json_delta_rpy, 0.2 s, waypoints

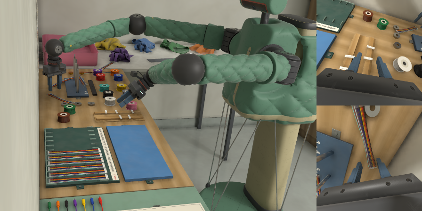R 1020 -288 828, 0 0 -100, 82 57 0, 43. L 725 -34 843, 76 2 -64, 3 -100 0, 44. Base. Camera 1077 1687 1545, -28 -89 -37, -96 26 9

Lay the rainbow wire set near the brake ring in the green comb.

{"right": {"position": {"x": 5.4, "y": -0.3, "z": -36.0}, "rotation": {"roll": 0.1, "pitch": 0.3, "yaw": -0.7}}, "left": {"position": {"x": 13.6, "y": -0.7, "z": -37.1}, "rotation": {"roll": 0.0, "pitch": 0.1, "yaw": 0.0}}, "base": {"forward": 0.0, "left": -0.1, "turn_left": 0.0}}
